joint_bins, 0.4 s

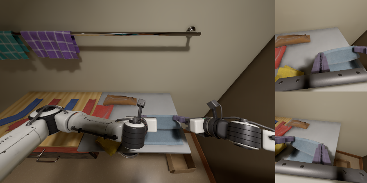R joints 65 81 -93 139 29 -41 75, 431 -213 860, 64 34 -69, 22 -94 -25, 5. L joints 64 15 -90 122 22 -96 96, 433 -34 860, 66 -17 -73, -12 -99 12, 4. Torso joints 328. Base. Head 0 42. Camera 154 0 1304, 74 0 -67, 0 -100 0

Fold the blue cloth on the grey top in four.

145 127 118 126 135 128 126 13 131 128 132 126 131 129 125 12 129 128 128 128 128 128
